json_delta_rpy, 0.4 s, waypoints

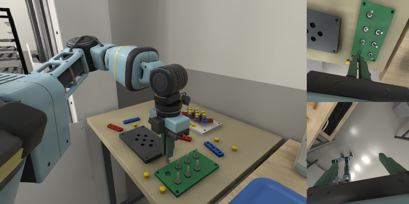R 415 -380 296, 0 0 -100, 0 -100 0, 110. L 355 396 81, -1 -1 -100, 58 -82 0, 6. Base. Camera 317 -4 388, 0 93 -36, 100 -1 -2

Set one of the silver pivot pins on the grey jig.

{"right": {"position": {"x": -0.2, "y": 0.5, "z": 0.2}}, "left": {"position": {"x": -49.3, "y": 138.9, "z": 13.9}, "rotation": {"roll": 0.3, "pitch": 0.1, "yaw": 0.0}, "grip": 0.00}}
